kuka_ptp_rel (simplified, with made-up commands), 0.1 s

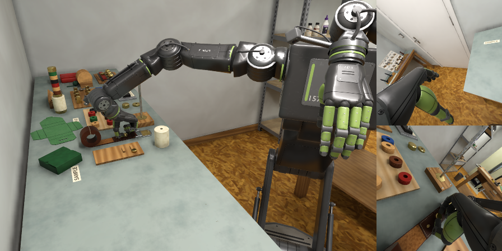R joints 48 94 -83 59 98 -97 159, 119 -710 868, -1 0 -100, -95 30 1, 5, tips 18 32 106, 18 61 108, 6 43 69, -10 41 61, -21 40 55. L joints 115 8 -86 103 79 -95 93, 421 -65 1149, 0 0 -100, -100 0 0, 96, tips 15 12 123, 21 -106 124, 4 -106 125, -13 -107 122, -28 -104 102. Torso joints 432. Base. Camera 941 -174 1400, -85 -28 -45, -32 95 1

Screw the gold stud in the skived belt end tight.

R: PTP_REL {A1 0.01, A2 0.07, A3 0.04, A4 0.12, A5 -0.02, A6 -0.05, A7 0.06}
R: GRIP(3.3)
R: SET_thumb({thumb_x 0.1, thumb_y -1.5, thumb_z 0.5})
R: SET_index({index_x -0.5, index_y 3.5, index_z 1.5})
